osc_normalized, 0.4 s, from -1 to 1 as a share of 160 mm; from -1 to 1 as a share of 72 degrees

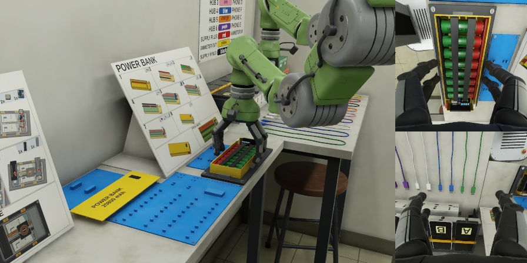R 328 -514 144, 0 0 -100, 0 100 0, 126, tips 18 -74 147, 18 74 147, -18 74 147, -18 -75 146. L 334 -165 34, 1 -2 -100, 99 -11 1, 88, tips 18 52 147, 18 -52 147, -18 -52 147, -18 52 147. Base. Camera 127 829 420, 29 -90 -31, -95 -32 3

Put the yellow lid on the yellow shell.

[0.000, 0.000, 0.000, 0.000, 0.000, 0.000, -1.00, 0.000, 0.000, 0.000, 0.000, 0.000, 0.000, 0.000, 0.000, 0.000, 0.000, 0.000, 0.000, 0.145, 0.425, 0.125, 0.006, -0.002, 0.000, -0.40, 0.000, 0.000, 0.000, 0.000, 0.000, 0.000, 0.000, 0.000, 0.000, 0.000, 0.000, 0.000, 0.000, 0.000, 0.000]
